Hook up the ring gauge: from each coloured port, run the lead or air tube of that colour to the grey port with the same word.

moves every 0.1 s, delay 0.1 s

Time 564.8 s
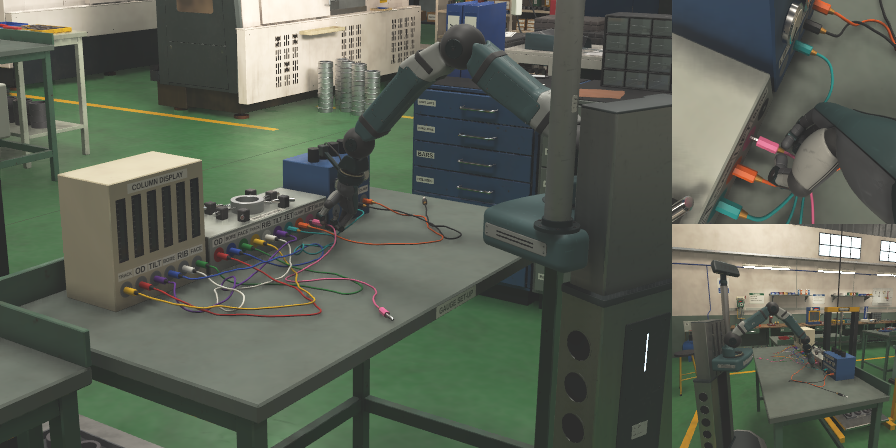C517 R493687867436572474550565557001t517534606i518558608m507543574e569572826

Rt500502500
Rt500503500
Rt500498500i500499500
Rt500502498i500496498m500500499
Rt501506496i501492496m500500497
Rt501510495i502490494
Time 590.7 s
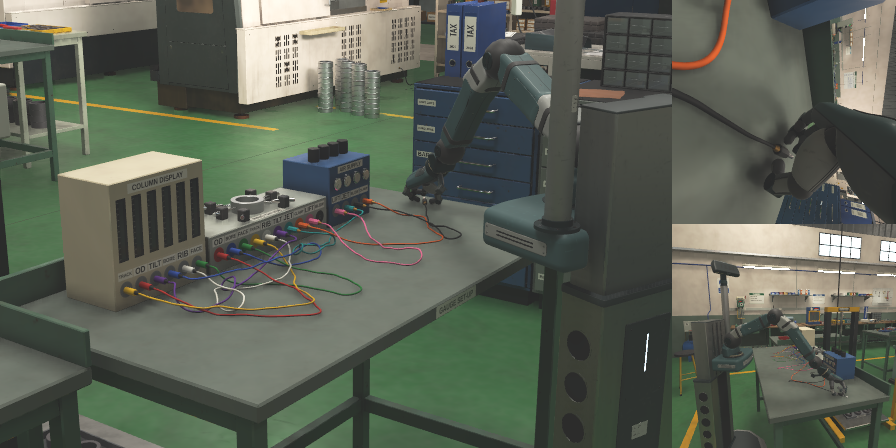C517 R563694951529583548414500550016t517525606i517568608m507544574e597584859

hold
Rt500505500i500496500
hold
Ri501496500
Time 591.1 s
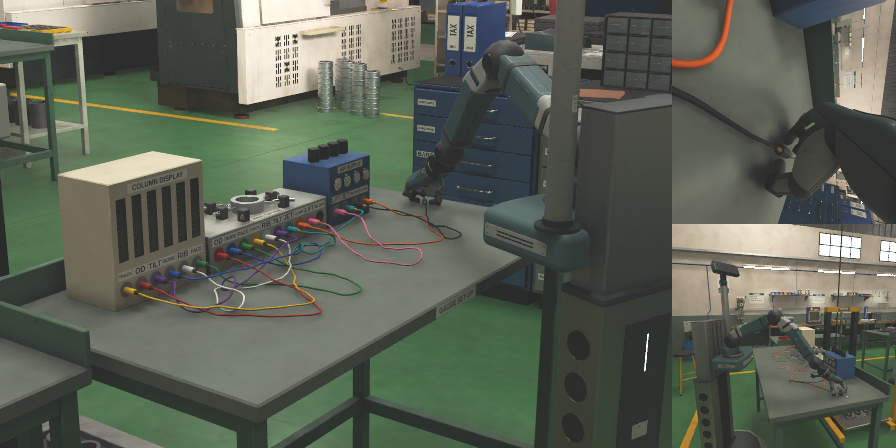C517 R563695952528583548414500551013t517527606i517567607m507544574e597584859

R501503499i501496501
Ri500496501
Rt500497500i500496501
Ri500496500
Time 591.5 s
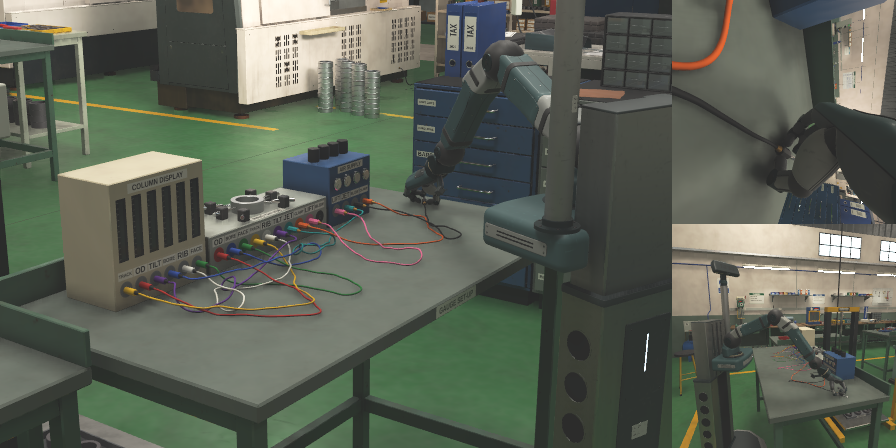C517 R562694951528583549414500551008t517530606i518563607m507544574e597584859

Ri500496500
Ri500496501
Ri500496501
Ri500496501
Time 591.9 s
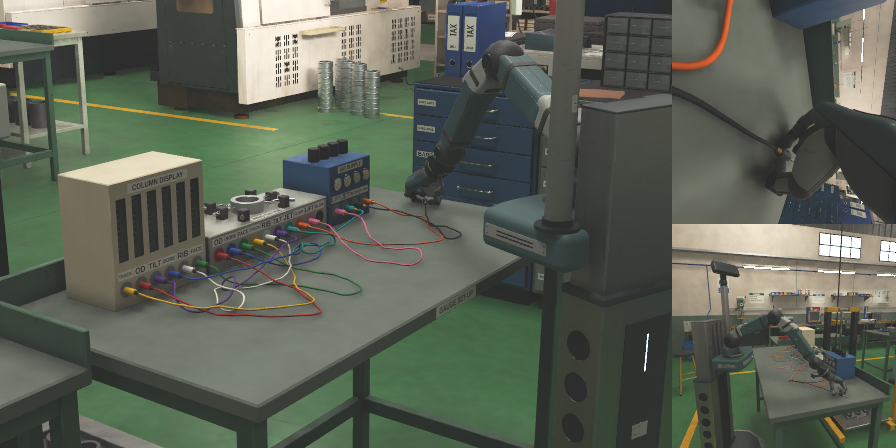C517 R562694951528583549414500551009t517527606i518559607m507544574e597584859

Ri500496500
Ri501496500
Ri500496501
Ri500496501
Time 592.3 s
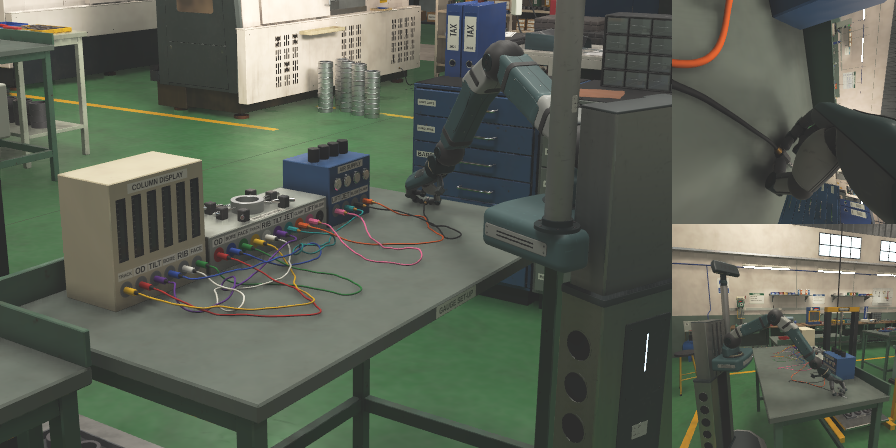C517 R562694952528583548414500551008t517527606i519556607m507544574e597584859

Rt501504499i500498499
Rt502514495i502490493m500500498
Rt503522490i504483487m500500497
Rt502523488i504480484m500500497
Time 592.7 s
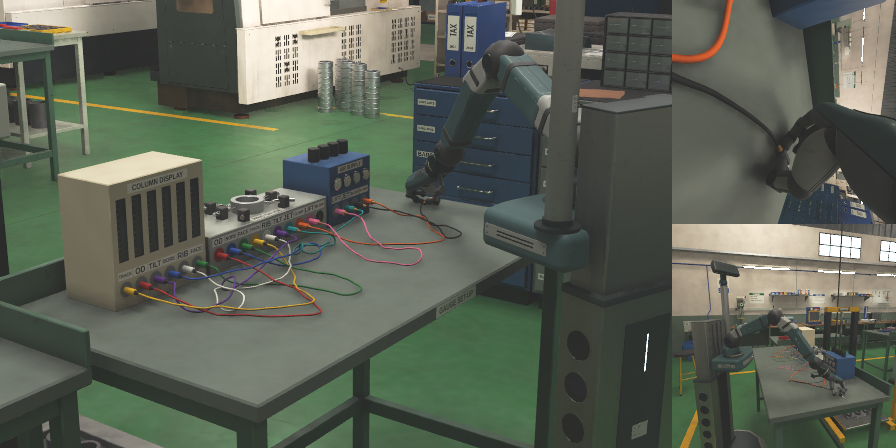C517 R563694952528583549414500551003t518531606i520555607m507544573e597584859

Rt502524486i504476482m500500497
Rm500500497
Ri505475480m500500497
Rt502523484i505476480m500500497
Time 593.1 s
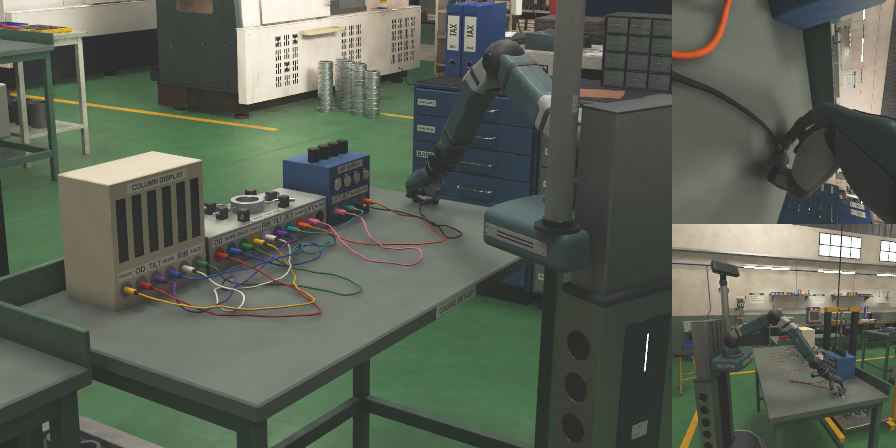C517 R563694951528583549414500550002t518533607i519556609m507544569e597584859

R501497500
R501482500m500500497
R501466495499498498500t502521486m500500497
R501458484498494494500t502517488i505478483m500500497
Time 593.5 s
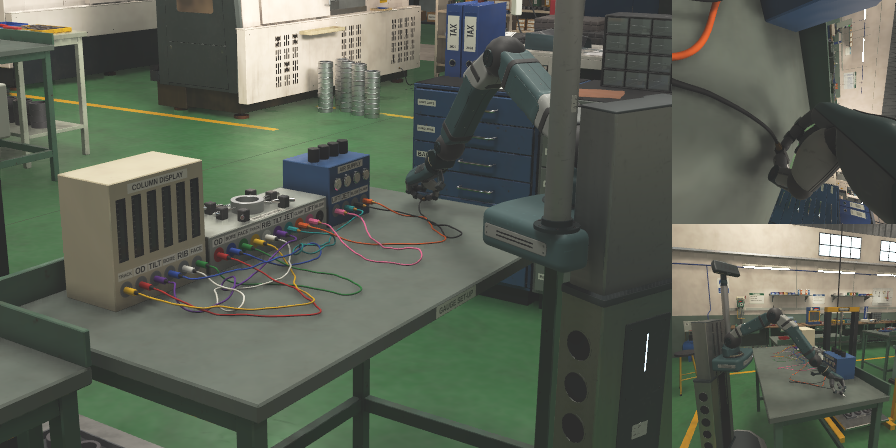C517 R563689951529583548413501550002t518533607i519556609m507544566e598581858

R501462471497489489500t501513491i504481486m500500497
R502471459496485485500t500510493i503484489m500501498
R503478452495481483500t499513491i504482487
R505480450494480482500t500515490i505480485
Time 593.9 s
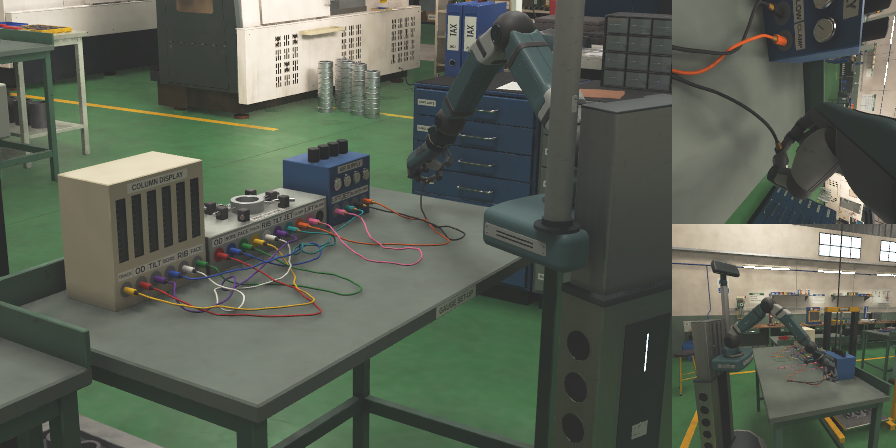C517 R563674937534579551408518533002t519533607i519556609m507544562e600567847

R506481449493479482500t500518488i505478482m500501500
R507481449494478483500t501520486i506476480
R507481448493477483500t501522484i506475478
R506482448493476483500
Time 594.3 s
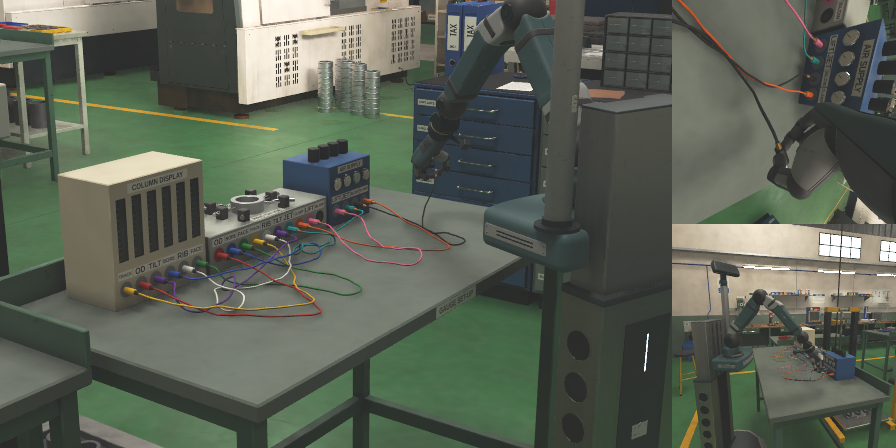C517 R566666916536574556410543501003t519533607i518556609m507545562e603554834

R502485449492474484500
R496488451492472484500
R489492454491470485500
R482496456491470486500
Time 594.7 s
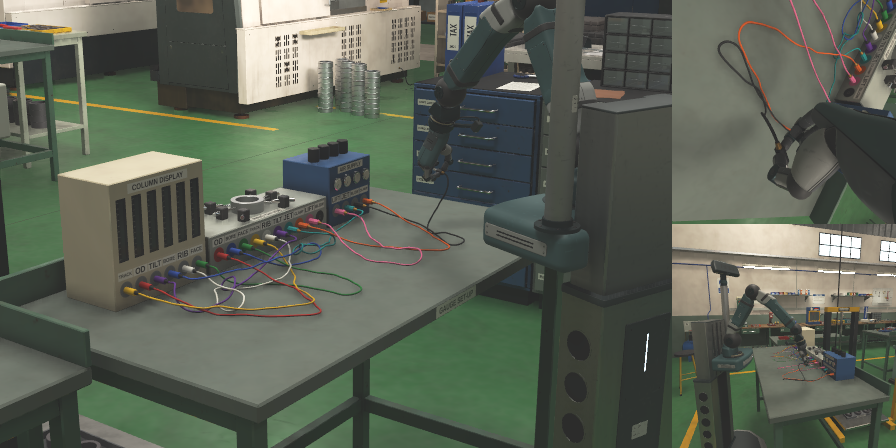C517 R566660894530573562430561463002t519533608i519556609m507545562e606546821

R477501459491470487500
R472505461490469487500
R468507461490469487500
R467508461490469488500i506474477
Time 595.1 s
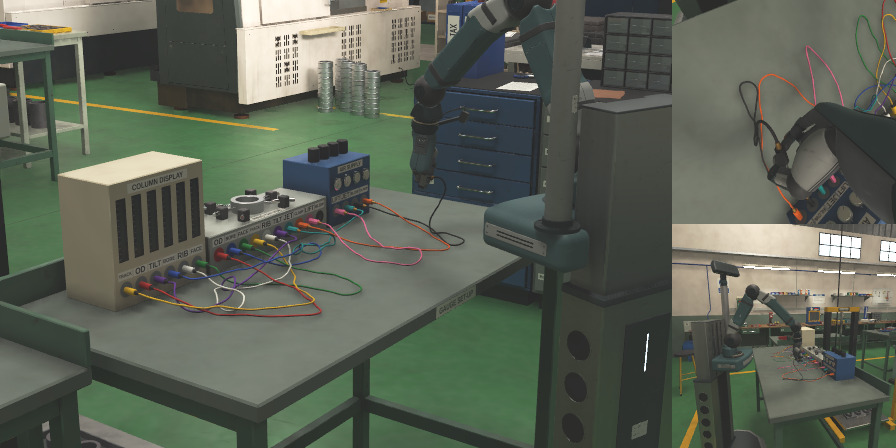C517 R555660877515577562467564430002t519533608i519556609m507545562e602546816

R468509461491469489500
R470509460491469489500
R473509459490469489500
R475509459490470489500
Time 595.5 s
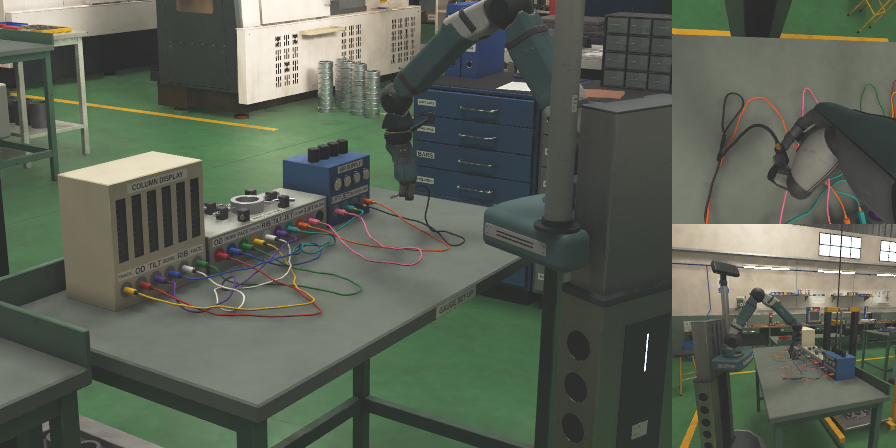C517 R541664860501584555513554417002t519533608i519556609m507545562e592549815

R478509459490470489500
R480509459489470489500
R482510458489471489500
R483511459489472490500
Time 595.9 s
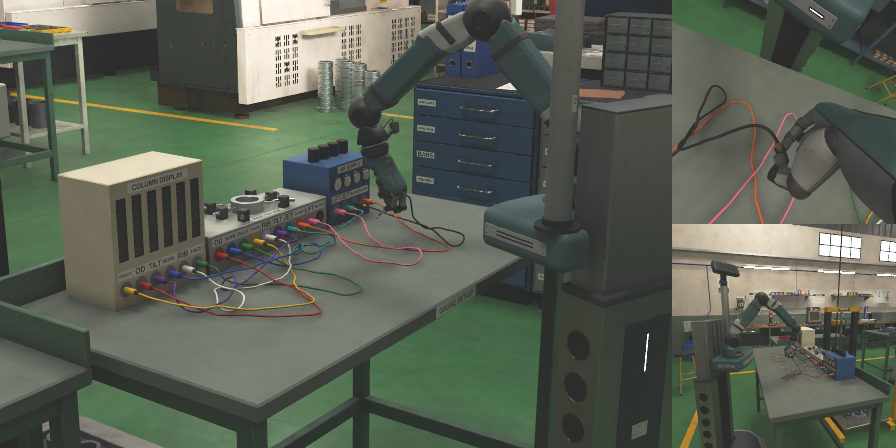C517 R531668840494592539557535426002t519533608i519556609m507545562e580555811

R485513462490475491500
R487515467492480493500
R488516472494485495500t500521484i506474476
R489517476496488496500
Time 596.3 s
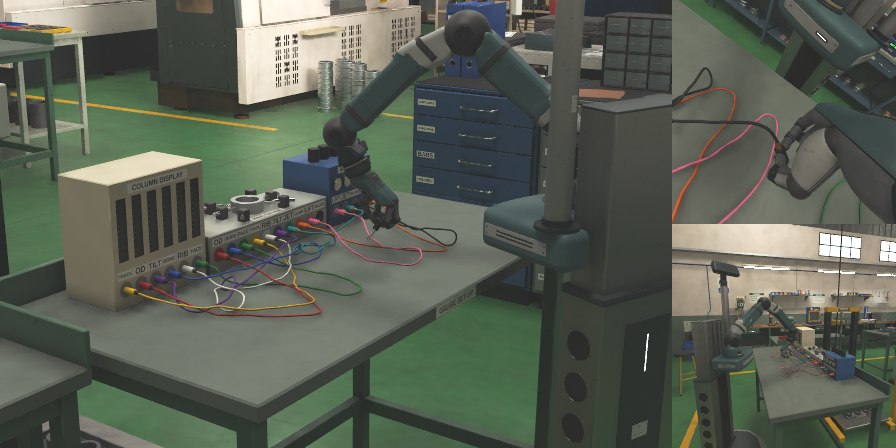C517 R524674823495597525583518447002t519533608i519556609m507545562e569562805

R490517478497490497500
R491517480498491498500
R491516480498492498500t499518488i505476480
R492516480498492498500t498514490i505479483
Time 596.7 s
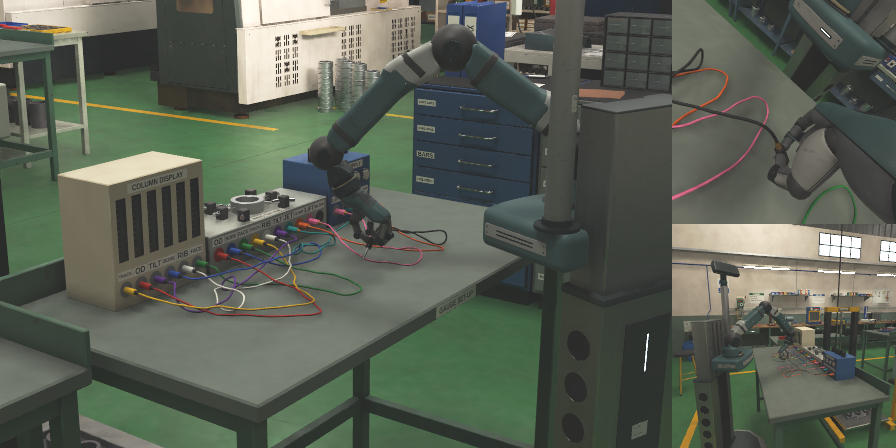C517 R520682813496598520591512459002t519533608i519556609m507545562e562569800

R494517484498494499500t497510493i503482487m500500499
R497517493499497499500t497508494i503484488
R500515500
R502514504t500507495m500500501
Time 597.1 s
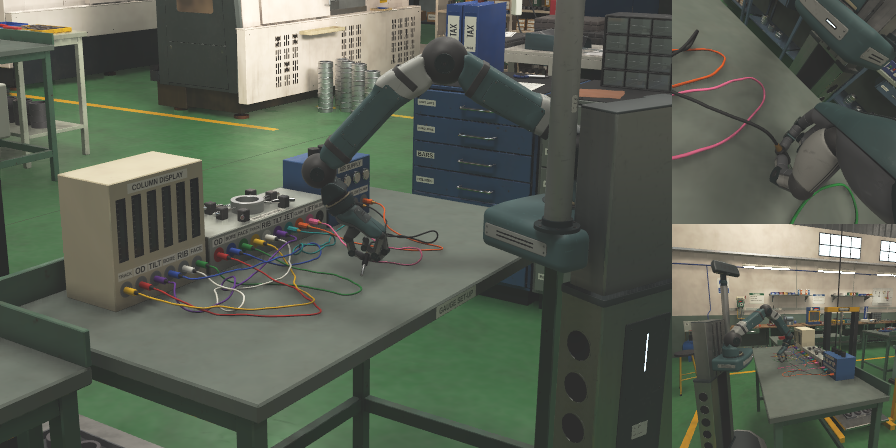C517 R518689807498598518594509466002t515533607i519556609m507545561e557575797

R502513504500501501500
R502512503
R501509501
R501504500
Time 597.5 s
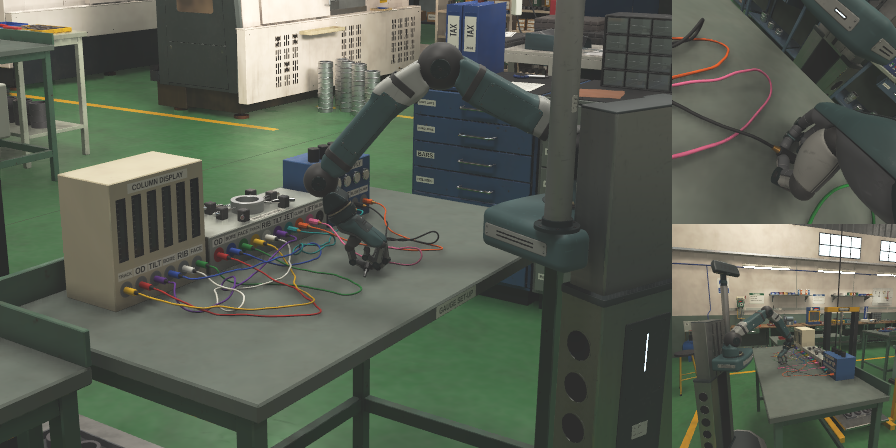C517 R518694809497598518593509465001t514534606i519555608m507545562e555578798

hold
R500501500t503509495i503484489
hold
Rt503508496i503485490
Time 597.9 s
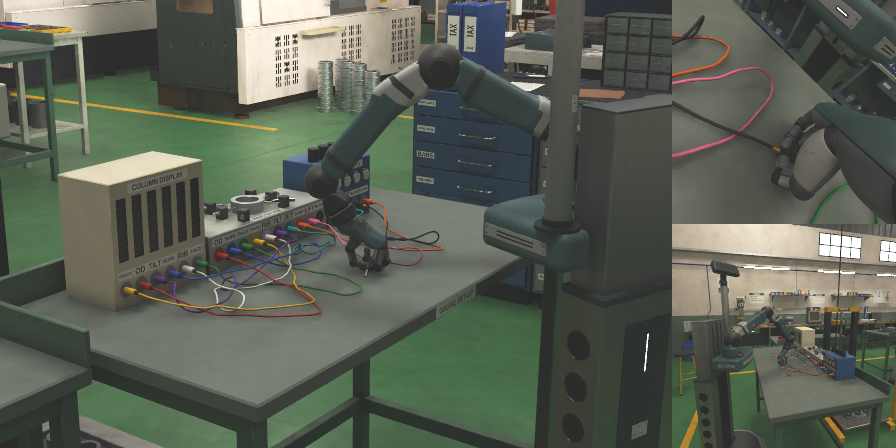C517 R518695809497598518593509465001t514534606i519554607m507545562e555579798

Rt503510495i504483488
Rt503512493i504482486
Rt503515492i505480485
Rt503516491i505479484
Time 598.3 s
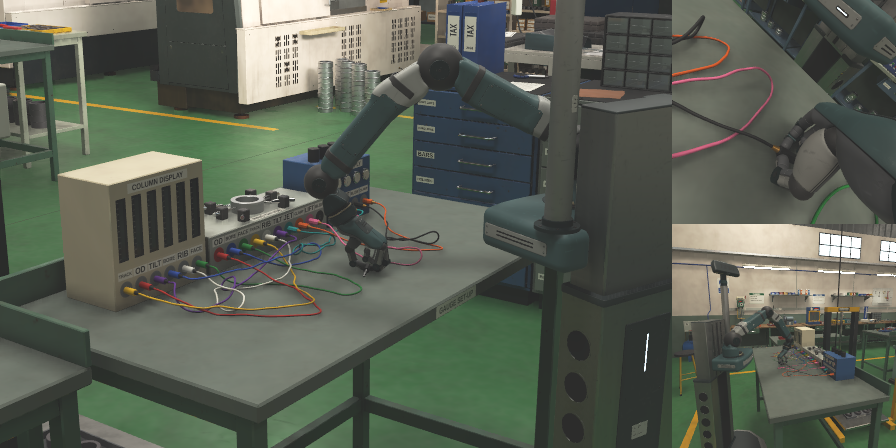C517 R518695809497598518593509465001t515534606i519554607m507545562e555579798

Rt502511495i503486491
R501499499t500502499i500497499
Rt500498500i500502500
R501499500t500496500i500503500
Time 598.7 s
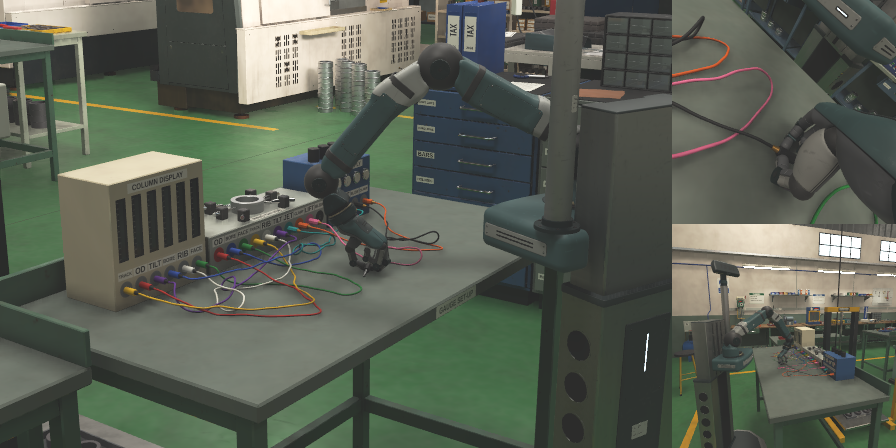C517 R519695809497598518593509465002t515533607i519556608m507545562e555579798

R500499500t500493500i499510499m500499502
Rt500489500i498514499m500499505
R500494500t501492500i498511499m500499506
R500485500t502499500i499504500m500500506
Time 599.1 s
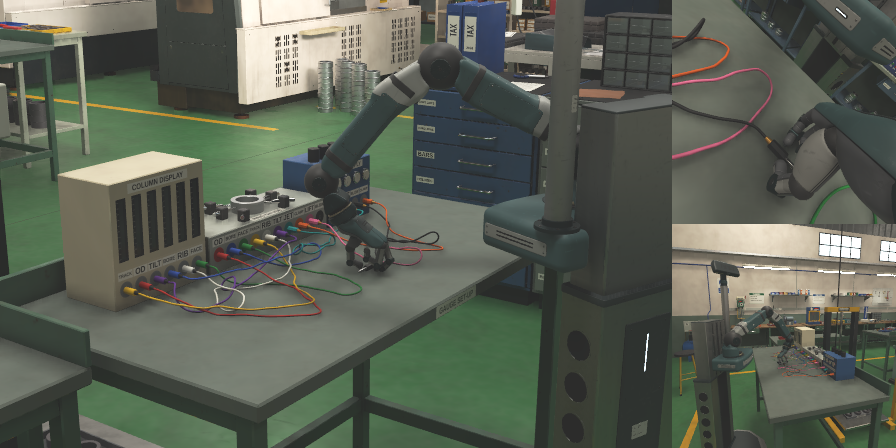C517 R519694809497598518593509465017t515524607i517567607m507544566e555578798

R501478500m499500506
R501476500m499499505
R500479500
R500489500m500500502
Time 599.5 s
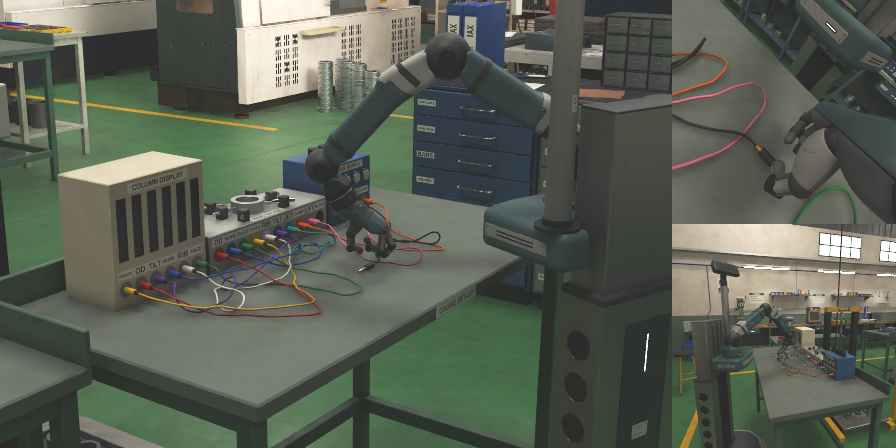C517 R519685809497598518593510465016t517525607i517569607m506543573e558573798

R500497500
hold
hold
R500496500505507503500t500501499i500499500
R500492499510515506500t501504499i501496499m500500499
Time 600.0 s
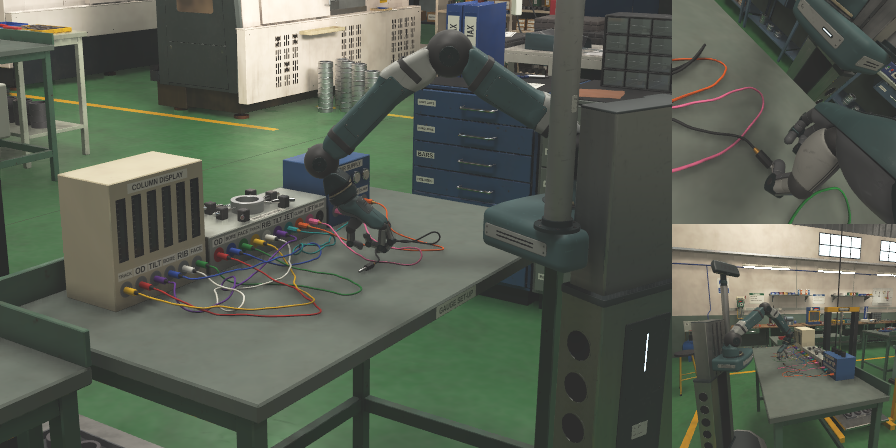C517 R519683809497598518593509465016t517525607i517569608m506544574e559572797

R501488498514522508500t500502499i500498499m501500500
R501488498515526510500t501505498i501495498m500500498
R500489500514527511500t500499501i500501501m500500501
R500490500512528510500t500498501
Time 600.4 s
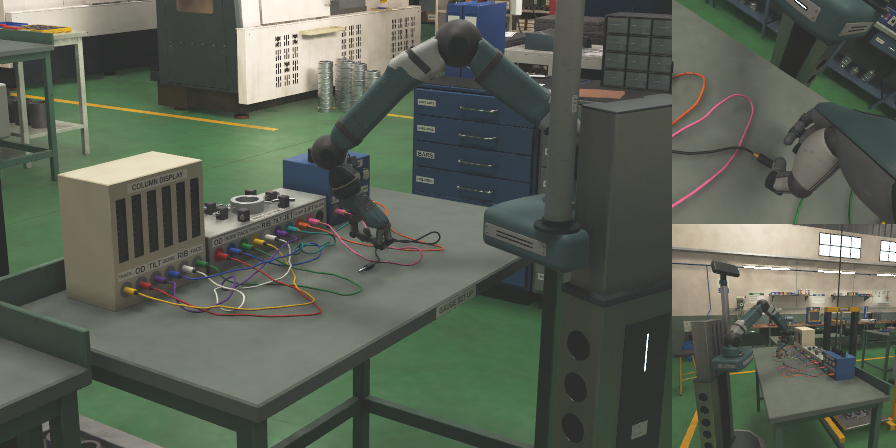C517 R519679809494592538577528443011t517528605i518566606m507544573e564565795

R499491500511529510500
R499492500510530511500
R500494501509530511500
R500495502507530511500
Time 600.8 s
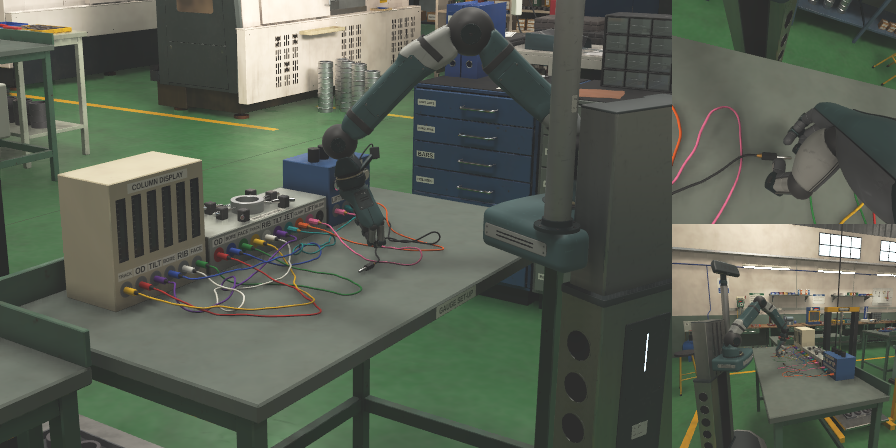C517 R518675809500584555541550424014t517527606i518567608m506544574e570559794

R499496502506530511500
R498496502505531511500
R499497502503531511500
R499498502502531511500
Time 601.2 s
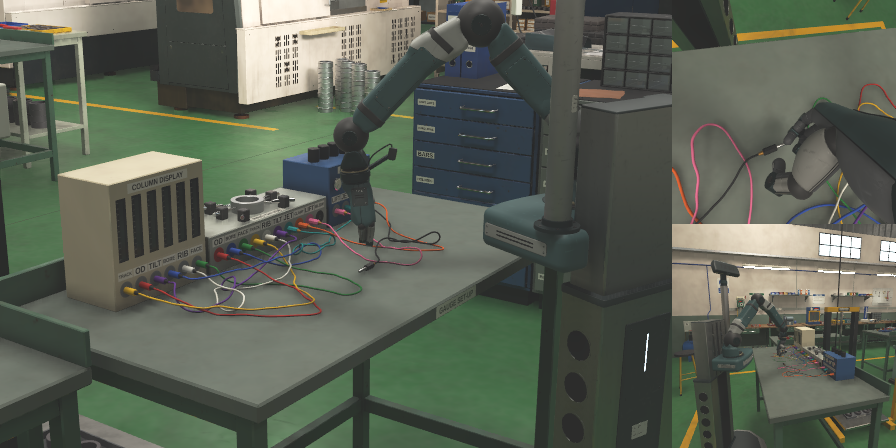C517 R519673809514580559496560420014t517527606i518567608m506544574e575555795

R499498502501531511500
R499497502500531511500
R499497502499530511500
R499498502498531512500
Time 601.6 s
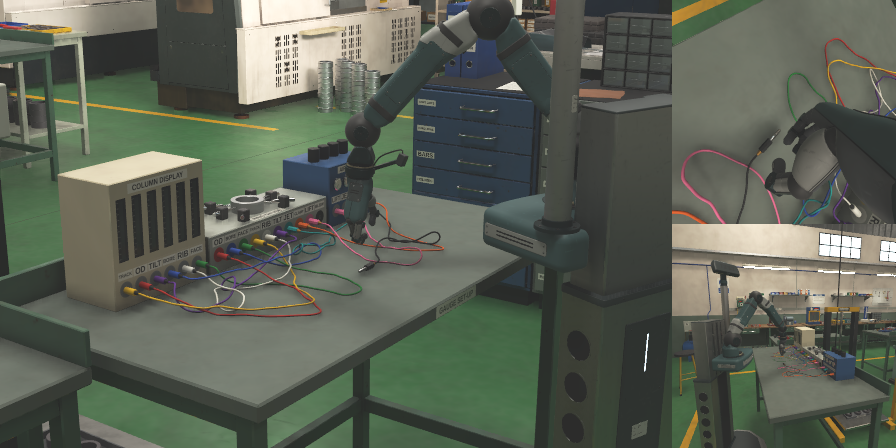C517 R519672810527582551451557434014t517527606i518567608m506544574e580552796

R500498502497531512500
R501497503496530512500
R501497503495530512500
R501498503494530512500
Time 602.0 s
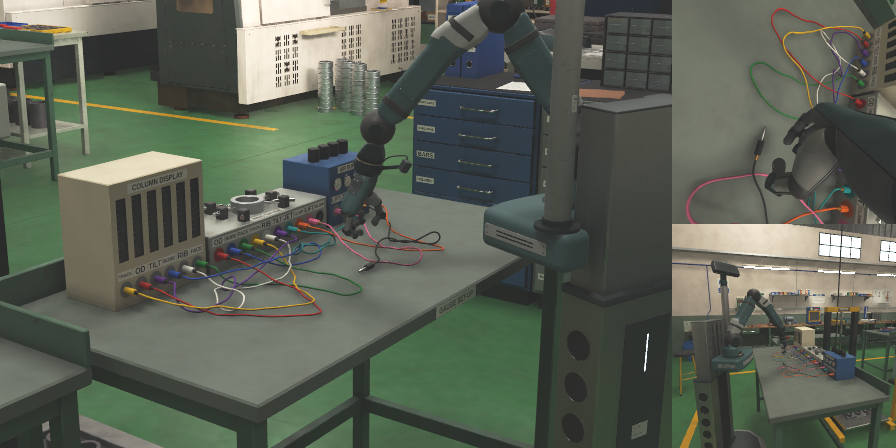C517 R518671810531589533418543463014t517527606i518567608m506544574e585549796

R501498503493529512500
R501499503492529512500
R502500504491529513500
R503502504490528514500
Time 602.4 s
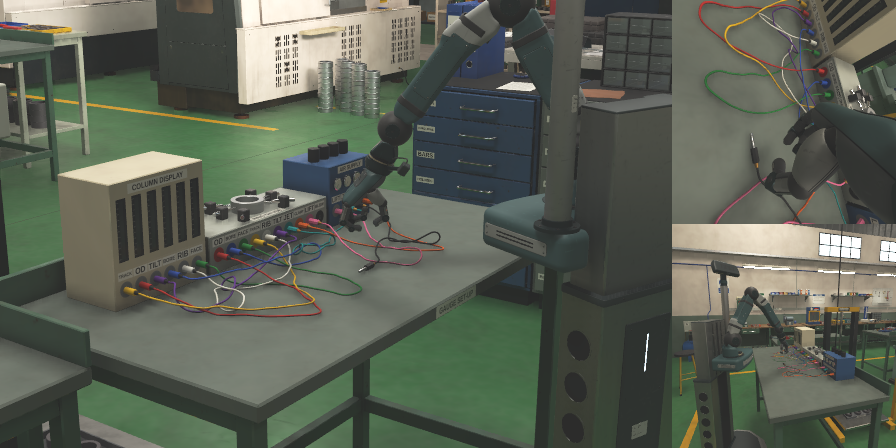C517 R518671811524596511403524500014t517527606i518567608m506544574e590546797

R503504504489528514500
R503506504488527514500
R503509503487526515500
R503512503486526515500
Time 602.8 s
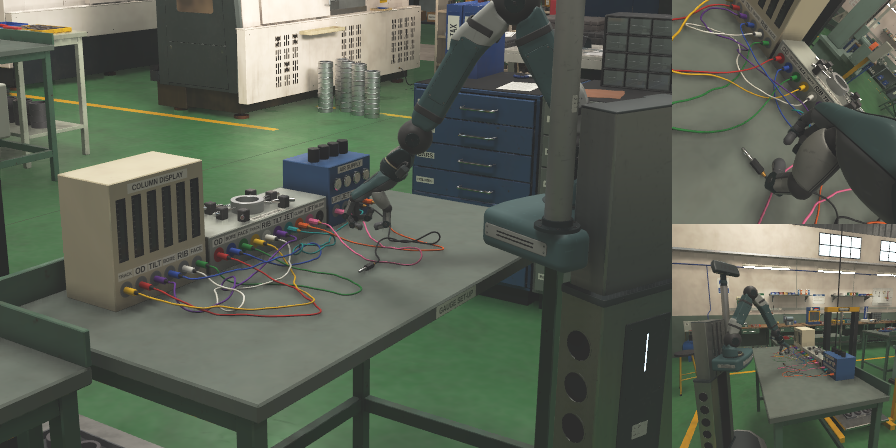C517 R519672811503599488408508538014t517527606i518567608m506544574e592545798

R503519503486525515500
R503526503486522514500
R503530502490514510500
R502528501495507506500
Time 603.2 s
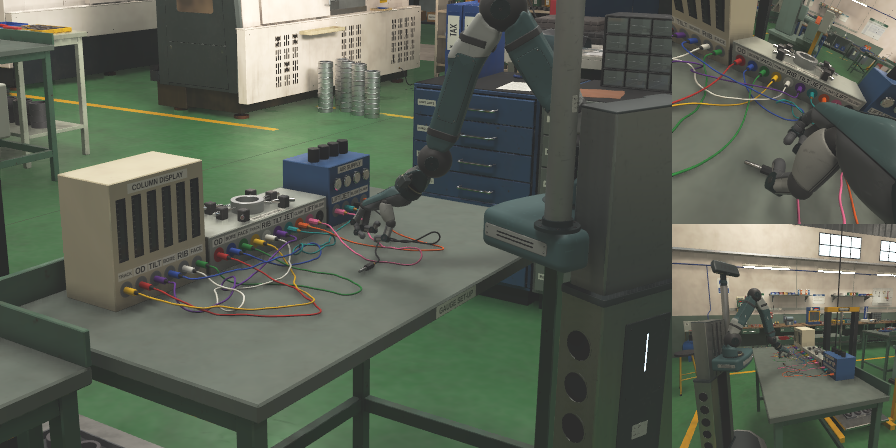C517 R519680812475593472426501568014t517527606i518567608m506544574e584550801

R501517501
R500506501
R500500501500500500500
hold
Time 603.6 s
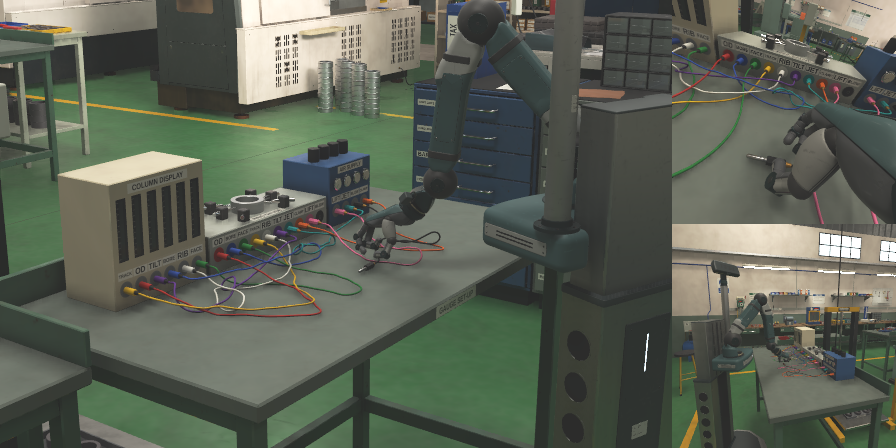C517 R519688812468590470431500572014t517527606i518567608m506544574e576556804

hold
hold
R501509500
R501518500
R500520500
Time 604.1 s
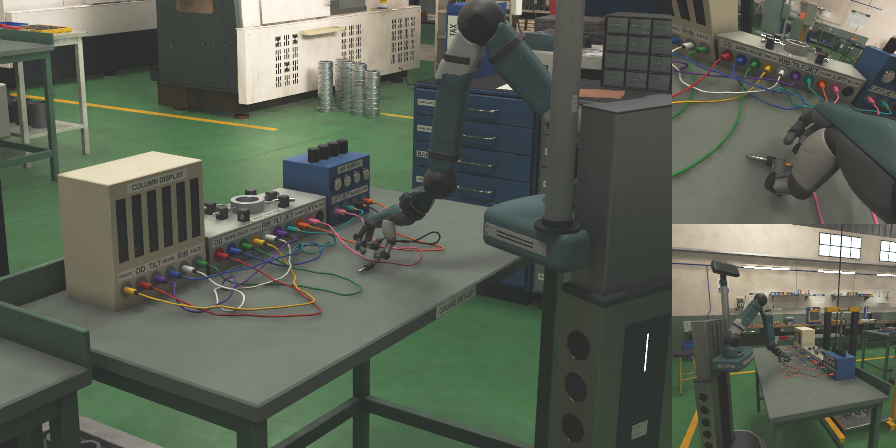C517 R519689812468590470431500572014t517527606i518567608m506544574e575557804

R500517500
R501510500
hold
hold
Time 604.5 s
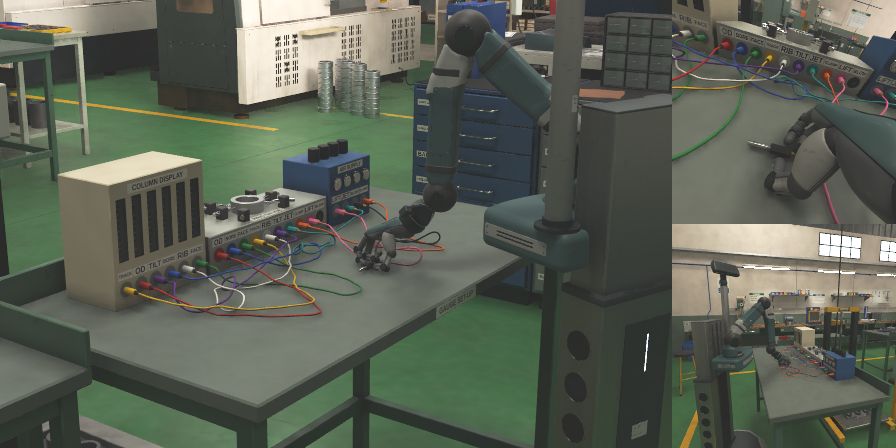C517 R519695812468590470431500572013t518527606i518567608m506544574e569562806

Ri499500500
Rt499504501i500495501
hold
R500503500
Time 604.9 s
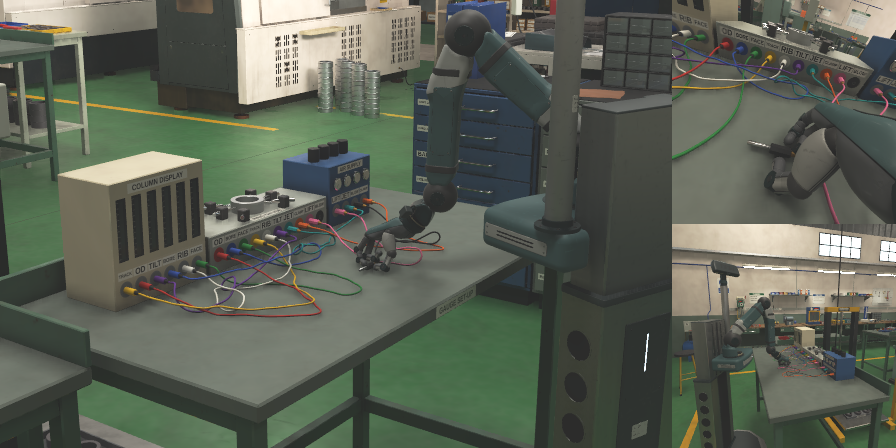C517 R519695812468590470431500572013t518527606i517566607m506544574e569562806

Rt499503500i500495500
Ri500495500
Rt499502500i500495500
Rt499503500i500495500
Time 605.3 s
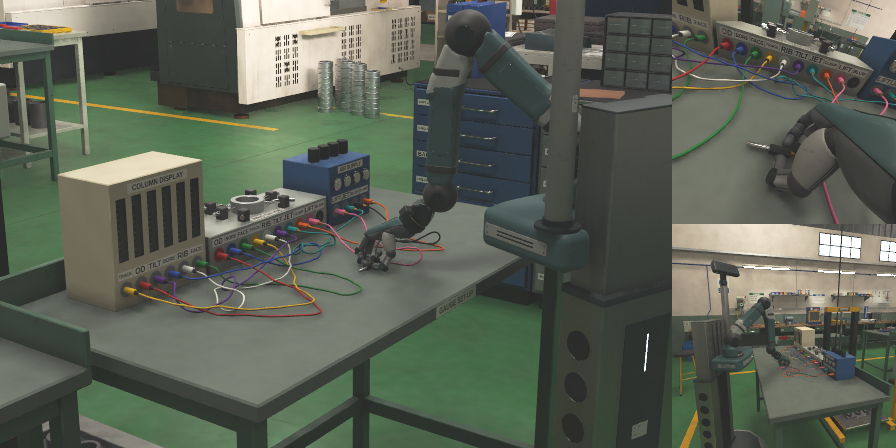C517 R519695812468590470431500572006t518531606i518560608m506544574e569562806

Rt499501500i500498500
Rt500508496i501492495m500500498
Rt502517491i504484490m500500497
Rt503523486i505480485m500500497
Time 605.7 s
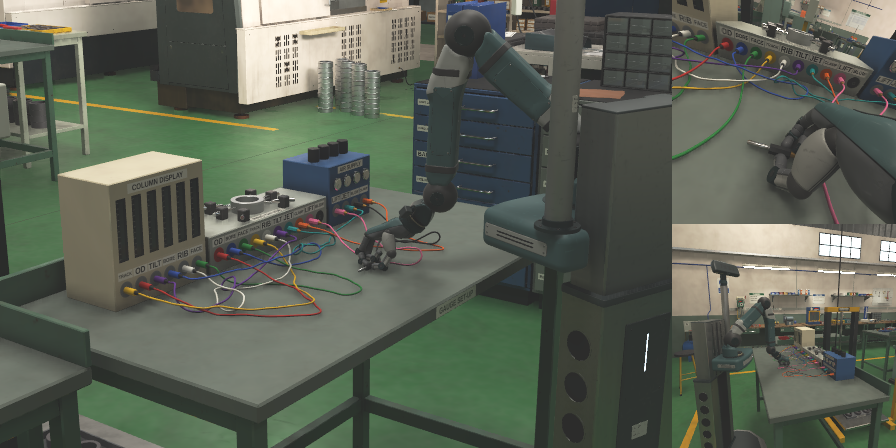C517 R519695812468590470431500572003t518533605i519557607m506544574e569562806

Rt502522487i504481487m500500497
Rt502523486i505480487m500500497
Rm500500497
Rm500500497
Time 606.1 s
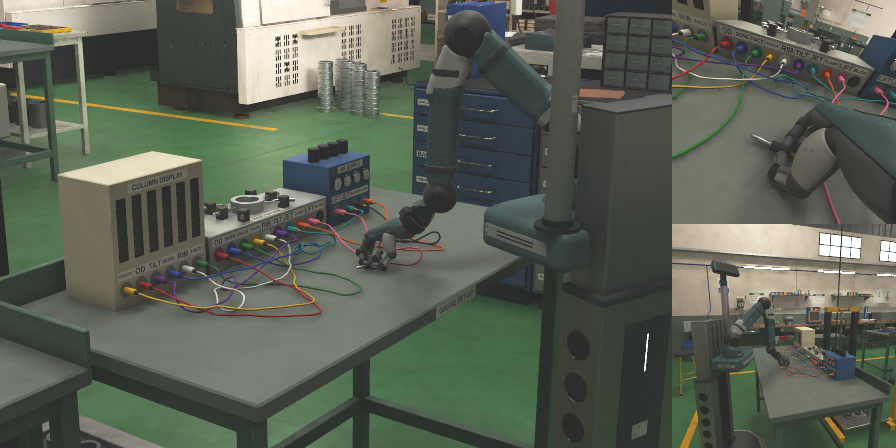C517 R519696812468590470431500572000t519535605i519556606m506544570e569563806

R500498501m500500497
R500486500
R499471501499501499500t501521487i504481488m500500497
R497460507496505499500t501517490i504484491m500500497
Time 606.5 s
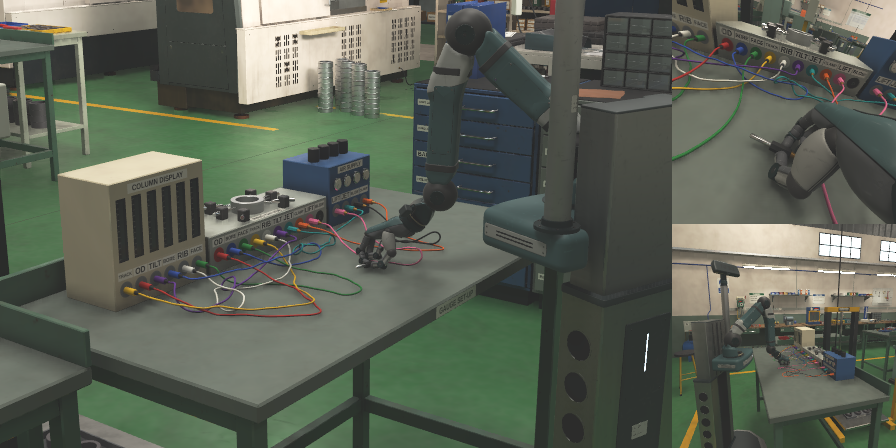C517 R519693812468590470431500572000t519535605i519556606m506544566e571561805

R495458515493510498500t501513492i503487493
R491466526488517496500t501510495i502490495m500501497
R488476534484523495500m500501498
R488485539482527495500t500511494i502489494m500501499
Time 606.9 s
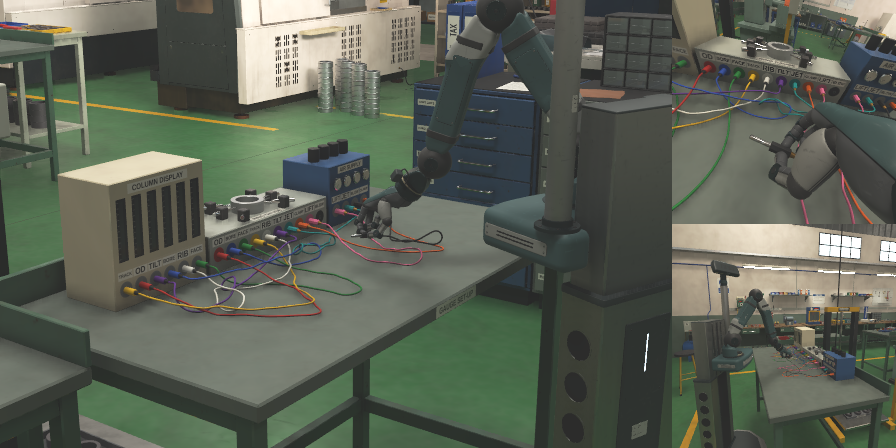C517 R517677818466587465443510581000t518535606i519556607m506544563e586549803

R489490541483528495500t501514492i503486492
R492494543484528495500t501517490i503484490
R494498543484528495500t502519488i504482488
R495503544485528495500t503521486i505481487
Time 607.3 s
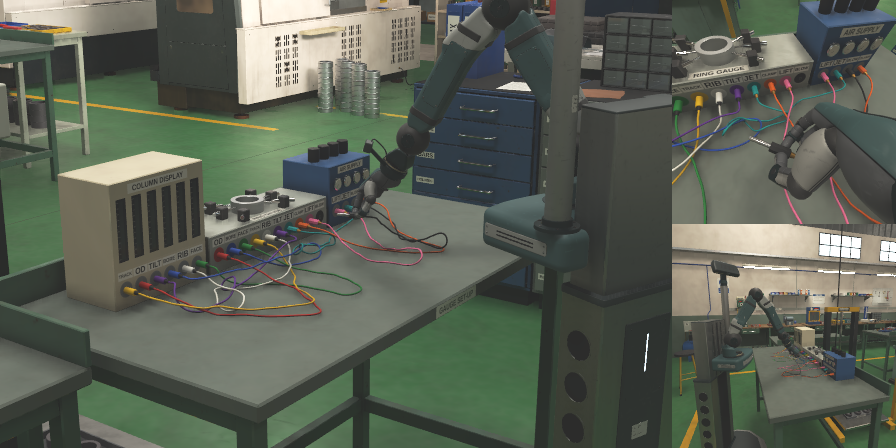C517 R511672834457580459481536591001t518535606i519556607m506545562e588549808

R496507545486529495500t503523484i504479485m500500501
R499510545486529495500
R500512545487529495500
R499516543489527496500
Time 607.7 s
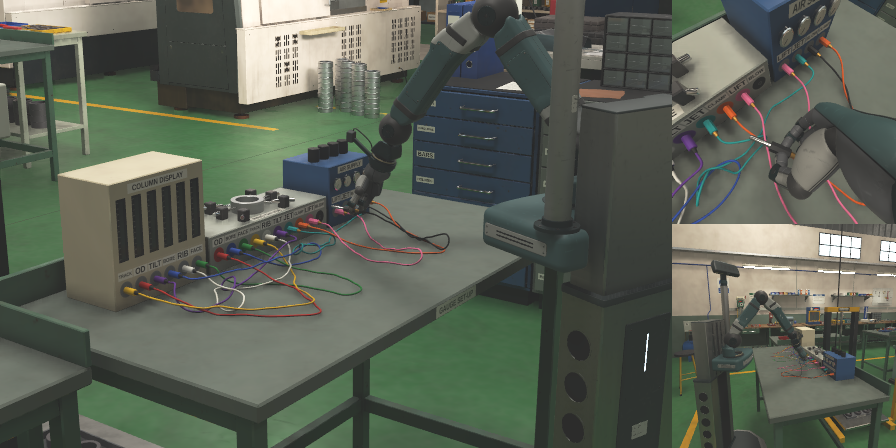C517 R509674853445575463523556580000t518535606i519556607m506545563e584554816

R497519539491523496500
R492522528495513498500
R488523519498505499500
R486518514
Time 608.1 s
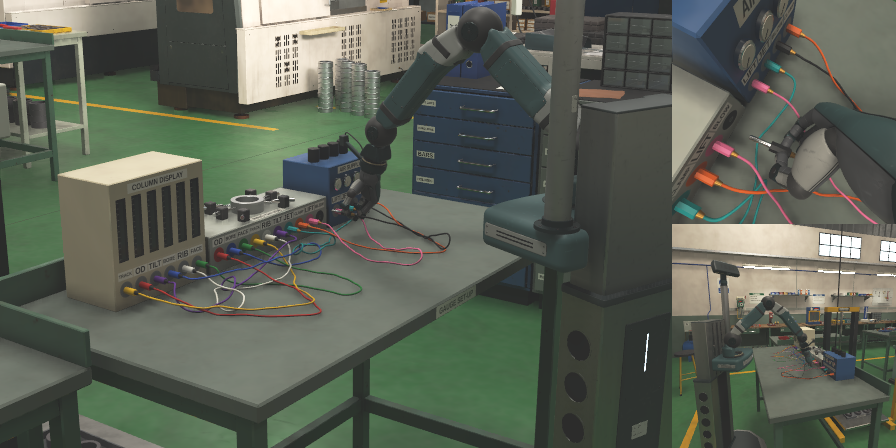C517 R506682869439574472549563560000t518535606i519556607m506545563e577564826

R487510512
R492504507t503523485
Rt502520487i504480487m500500499
R500499500t502517490i503483490m500501498
